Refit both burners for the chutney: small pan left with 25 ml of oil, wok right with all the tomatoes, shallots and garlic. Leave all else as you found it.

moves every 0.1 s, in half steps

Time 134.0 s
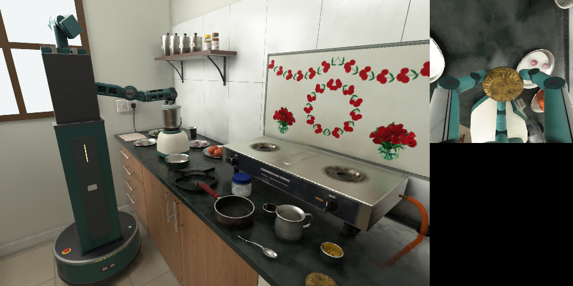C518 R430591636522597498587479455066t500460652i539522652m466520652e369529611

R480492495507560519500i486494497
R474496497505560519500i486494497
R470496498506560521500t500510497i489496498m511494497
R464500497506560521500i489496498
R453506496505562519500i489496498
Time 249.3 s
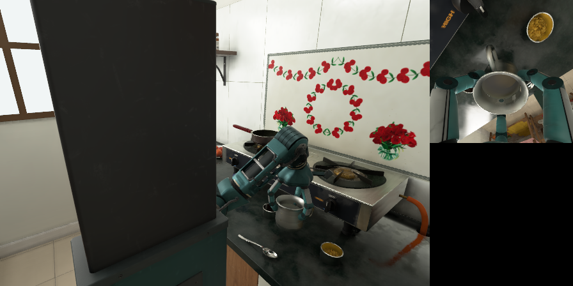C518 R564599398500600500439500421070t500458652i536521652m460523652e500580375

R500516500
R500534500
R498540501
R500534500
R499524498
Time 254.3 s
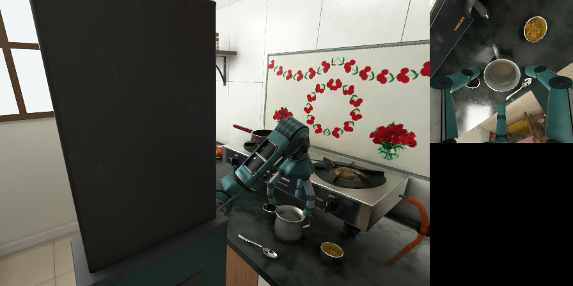C518 R564592398500600500439500421091t500449652i548528653m452528653e503577376

Rt500505500i490494500m510494500
Rt500508500i490494500m510494500
Rt500511500i490494500m510494500
Rt500512500i490494500m510494500
Rt500502500i496497499m504498499
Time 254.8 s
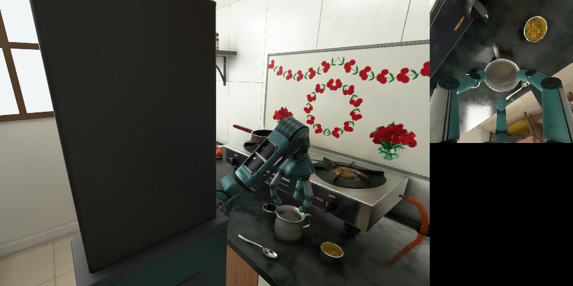C518 R564592398500600500439500421060t500462652i533519653m467519653e503577376

Rt500510498i486492496m514492496
Rt500503500i498499500m502499500
Rt500509498i490494497m510494497
Rt500499501i504502502m496502502
Rt500498501
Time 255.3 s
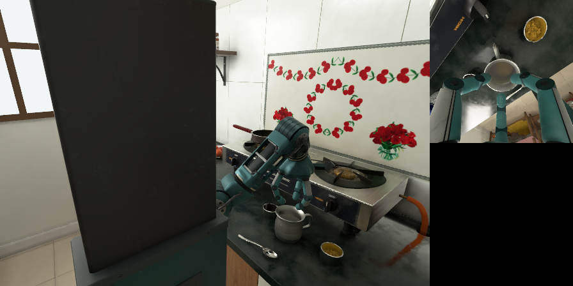C518 R564592398500600500439500421040t500470651i524514651m476514650e503577376

Rm495503502
hold
hold
B498500500
B492500500
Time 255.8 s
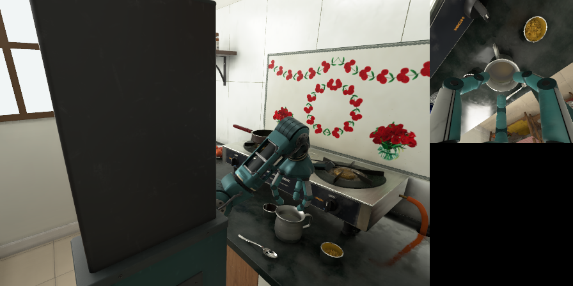C518 R564592398500600500439500421050t500467652i529517653m471516652e503577376

B483500500
B473500500
B464500500
B457500500
B450500500
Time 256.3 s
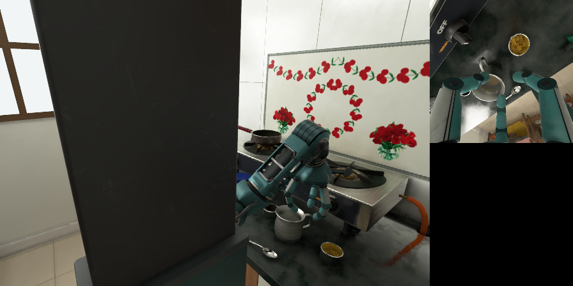C518 R573592386500600500439500421050t500467652i529517653m471517652e512577363

B443500501
B438500501
B434500501
B431500501
B429500501
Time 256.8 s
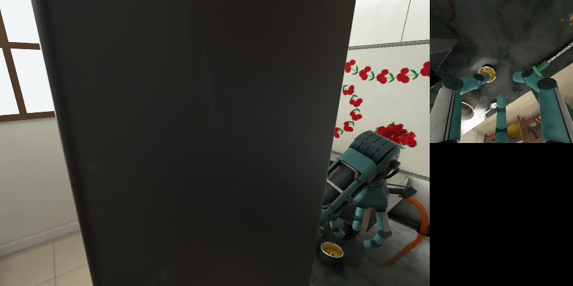C518 R592592359500600500439500421050t500467652i529517653m471517652e532577336

B430500501
B431500502
B433500502
B436500502
B441500501
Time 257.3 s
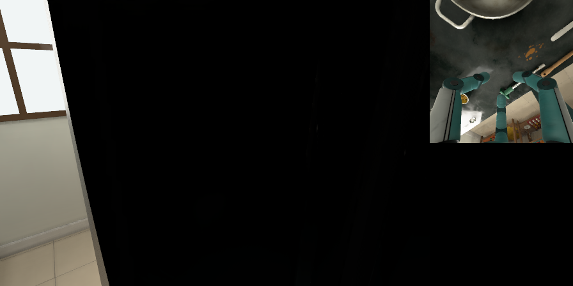C518 R614592329500600500440500420050t500467652i529517653m471517652e554577307

B447500501
B454500501
B461500501
B469500500
B479500500
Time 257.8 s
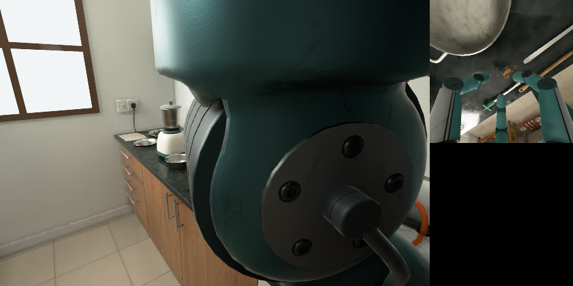C518 R628592311500600500440500420050t500467652i529517653m471517652e568577288

B488500500
hold
hold
hold
hold
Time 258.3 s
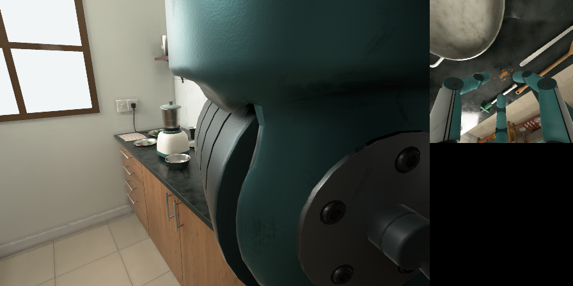C518 R629592309500600500440500420050t500467652i529517653m471517652e569577286

hold
R503502503501494496500
R506502507501488489500
R508504512504484482500
R511504511504480478500
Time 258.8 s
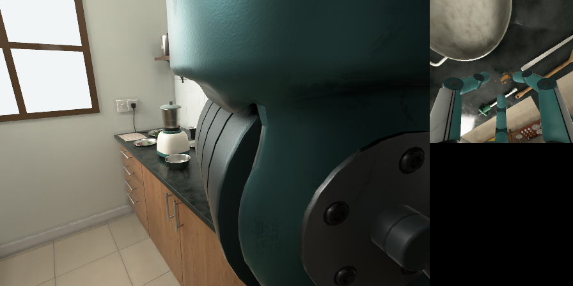C518 R631593310507600501446505416050t500467653i529517653m471517652e567579285

R514504513504476476500
R514506513504476476500
R512508515504476476500
R512506515504476476500
R514506515503476474500
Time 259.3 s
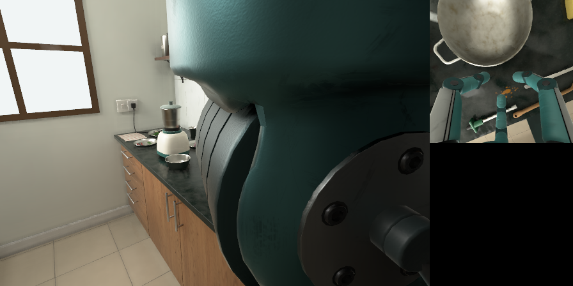C518 R635594314528596509469518407050t500467653i529517653m471517652e562583284

R514506513504476476500
R511506511504478478500
R511506509503482481500
R508504508503486487500
R505502505502490491500
